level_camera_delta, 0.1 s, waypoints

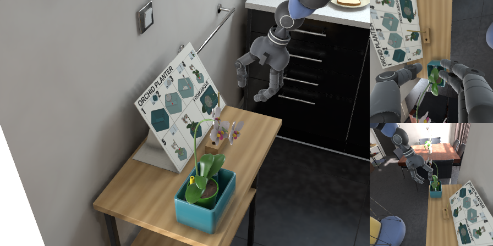R 163 838 1171, -31 94 14, 79 33 -52, 41, tips 0 -33 177, 15 31 178, -15 30 178. Base. Camera 1206, -3 64 77, 100 4 0

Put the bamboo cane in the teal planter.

R475504554487527493501t500500500i500501500m500501500 B500500499
